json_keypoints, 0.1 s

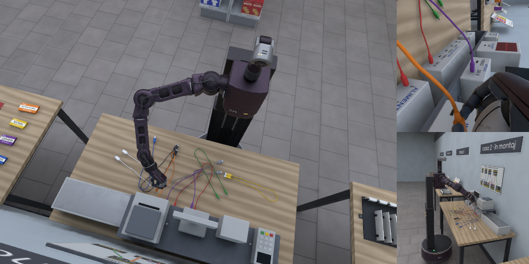R 524 -307 1001, 72 -1 -70, 2 100 1, 2, tips 16 27 91, 16 45 92, 6 38 53, -9 36 47, -18 35 43. Base. Camera 738 -122 2210, -43 -4 -90, -22 97 6
{"arm": {"points": [437.8, -305.2, 1084.0, 523.8, -317.8, 1000.6, 524.3, -295.5, 1000.7], "thumb": [15.6, 26.7, 90.7], "index": [15.8, 45.0, 92.1], "middle": [5.7, 38.0, 52.7], "ring": [-8.9, 36.1, 47.2], "little": [-18.4, 35.5, 42.9]}, "base": [0.0, 0.0, 0.000]}

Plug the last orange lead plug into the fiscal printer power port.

{"arm": {"points": [437.1, -305.6, 1084.2, 523.3, -317.6, 1000.9, 523.8, -297.6, 1001.0], "thumb": [17.1, 48.5, 75.9], "index": [21.6, 22.0, 69.2], "ring": [-9.0, 36.4, 47.1], "little": [-18.1, 35.5, 43.0]}, "base": [-0.1, 0.1, 0.000]}
